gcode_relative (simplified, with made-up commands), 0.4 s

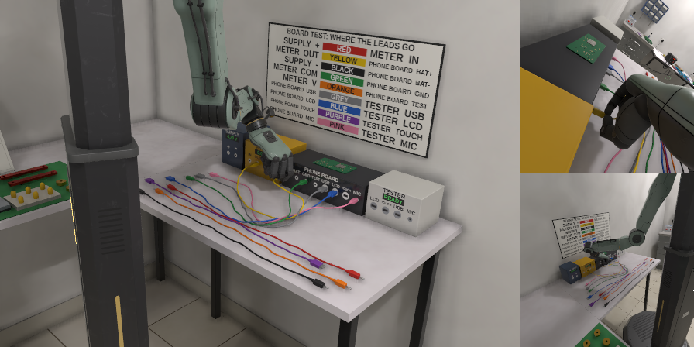R 412 298 39, 5 2 -100, 34 -94 0, 0, tips 21 44 129, 25 62 131, 8 54 76, -13 52 68. Base. Camera -195 -1003 643, 36 85 -38, 93 -38 3

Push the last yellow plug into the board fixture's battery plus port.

G91 G1 X10.1 Y6.7 Z0.2
